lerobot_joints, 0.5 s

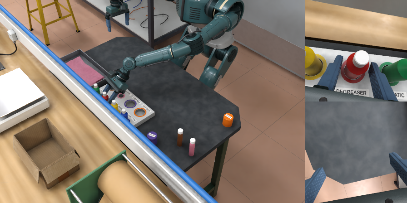R joints 115 60 -105 117 -77 84 -35, 411 -235 165, 8 9 -99, 100 0 8, 110. L joints 90 12 -111 52 -112 40 53, 741 95 61, 69 -8 -72, -10 -99 1, 46. Torso joints 321. Base. Camera 1327 1141 1212, -45 -54 -71, -76 65 -1
{"right_j1.pos": 114.6, "right_j2.pos": 60.3, "right_j3.pos": -104.7, "right_j4.pos": 117.0, "right_j5.pos": -77.1, "right_j6.pos": 84.0, "right_j7.pos": -35.1, "right_grip.pos": 100, "left_j1.pos": 90.2, "left_j2.pos": 11.9, "left_j3.pos": -111.1, "left_j4.pos": 52.0, "left_j5.pos": -111.8, "left_j6.pos": 39.5, "left_j7.pos": 53.2, "left_grip.pos": 42, "t1.pos": 320.9, "forward.pos": 0.0, "left.pos": 0.0, "turn_left.pos": 0.0}

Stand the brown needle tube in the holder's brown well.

{"right_j1.pos": 114.6, "right_j2.pos": 60.3, "right_j3.pos": -104.7, "right_j4.pos": 117.0, "right_j5.pos": -77.1, "right_j6.pos": 84.0, "right_j7.pos": -35.1, "right_grip.pos": 100, "left_j1.pos": 99.1, "left_j2.pos": 21.6, "left_j3.pos": -113.2, "left_j4.pos": 74.7, "left_j5.pos": -117.6, "left_j6.pos": 46.4, "left_j7.pos": 66.2, "left_grip.pos": 42, "t1.pos": 321.0, "forward.pos": -0.1, "left.pos": -0.3, "turn_left.pos": 0.0}
